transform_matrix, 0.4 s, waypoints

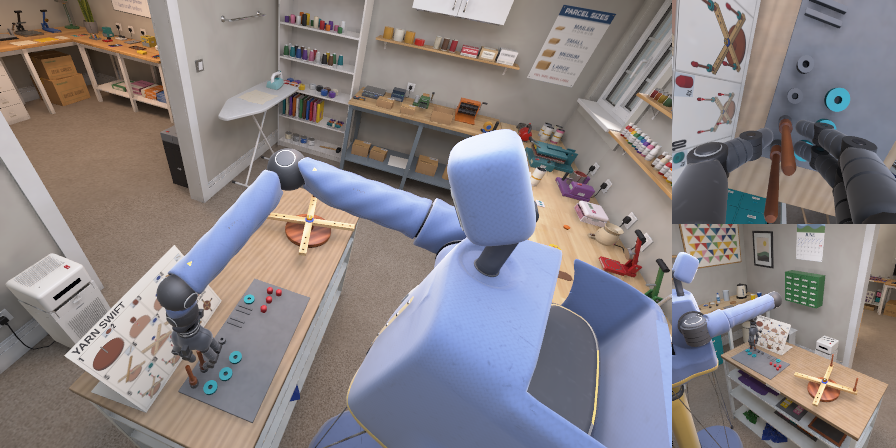R 609 301 85, -1 -1 -100, -82 -57 1, 28, tips 0 -26 177, 15 24 178, -15 24 178. Base. Camera 89 475 1093, 40 -65 -65, -78 -61 13
matrix: 0.568 -0.823 -0.009 0.609 -0.823 -0.568 -0.008 0.301 0.001 0.012 -1.000 0.085; gripper: 0.028; thumb: 0.000 -0.026 0.177; index: 0.015 0.024 0.178; middle: -0.015 0.024 0.178
base: 0.000 0.000 0.000

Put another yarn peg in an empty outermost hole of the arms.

matrix: 0.568 -0.823 -0.004 0.609 -0.823 -0.568 -0.004 0.302 0.001 0.005 -1.000 0.052; gripper: 0.027
